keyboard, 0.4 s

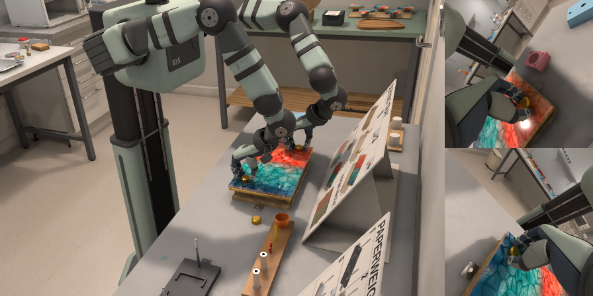R 17 634 948, -1 100 0, -87 -1 49, 20, tips 13 23 105, 18 56 105, 3 56 105, -10 56 102. L 182 633 1095, -2 100 0, 87 2 -50, 22, tips 13 -22 105, 17 -56 105, 3 -56 105, -10 -54 103. Base. Camera 700, -3 49 87, 100 7 0

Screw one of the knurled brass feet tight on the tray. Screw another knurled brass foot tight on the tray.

R> d1 e1 x17 thumb 1 13 -5 index 0 -5 -3 middle 0 -2 -1 ring 0 -6 0 L> r1 e1 x3 thumb 0 0 1 index 0 -1 0 middle 0 6 0 ring 0 7 -1
